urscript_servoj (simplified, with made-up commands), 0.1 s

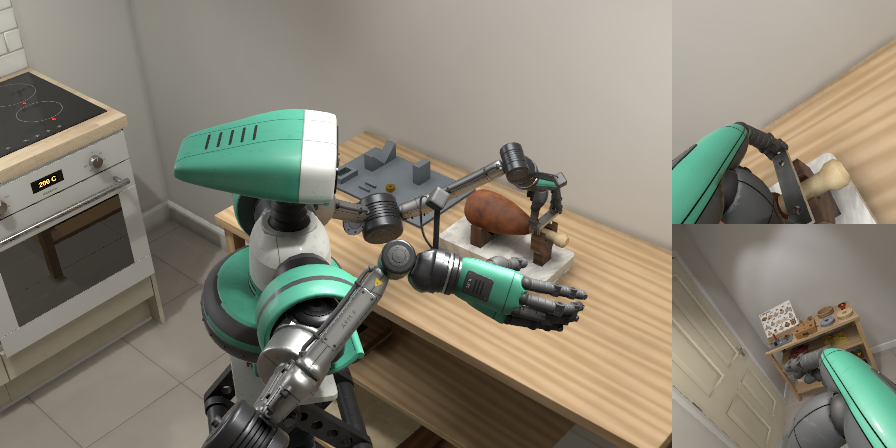R joints 89 123 -33 138 82 -66 119, 347 -399 534, 88 28 -38, 34 -94 8, 96, tips 15 -12 123, 21 106 124, 4 106 125, -13 107 122, -28 104 102. L joints 53 19 -22 81 4 -95 48, 641 265 161, 4 -3 -100, -80 -59 -2, 80, tips 15 -1 124, 24 -97 127, 6 -95 125, -10 -43 56, -22 -42 51. Torso joints 304. Base. Camera -97 -1328 1325, 13 82 -56, 98 -19 -6
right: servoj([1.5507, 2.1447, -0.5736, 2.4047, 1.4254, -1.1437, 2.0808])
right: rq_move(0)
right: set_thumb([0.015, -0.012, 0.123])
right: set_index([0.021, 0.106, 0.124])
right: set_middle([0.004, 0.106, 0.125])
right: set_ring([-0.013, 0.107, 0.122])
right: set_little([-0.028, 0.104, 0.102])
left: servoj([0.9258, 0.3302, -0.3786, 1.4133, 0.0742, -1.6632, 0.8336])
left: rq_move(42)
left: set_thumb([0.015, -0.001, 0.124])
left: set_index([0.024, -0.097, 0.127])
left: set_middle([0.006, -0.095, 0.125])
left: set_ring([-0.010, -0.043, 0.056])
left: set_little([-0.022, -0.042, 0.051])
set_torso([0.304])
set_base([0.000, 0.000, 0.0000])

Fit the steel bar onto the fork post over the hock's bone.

right: servoj([1.5517, 2.1456, -0.5740, 2.4051, 1.4260, -1.1435, 2.0803])
left: servoj([0.9168, 0.3297, -0.3798, 1.4150, 0.0712, -1.6560, 0.8377])
left: rq_move(83)
left: set_thumb([0.016, -0.016, 0.125])
left: set_index([0.023, -0.096, 0.127])
left: set_middle([0.006, -0.086, 0.125])
left: set_ring([-0.010, -0.042, 0.056])
left: set_little([-0.021, -0.042, 0.051])
set_base([0.000, 0.000, -0.0004])
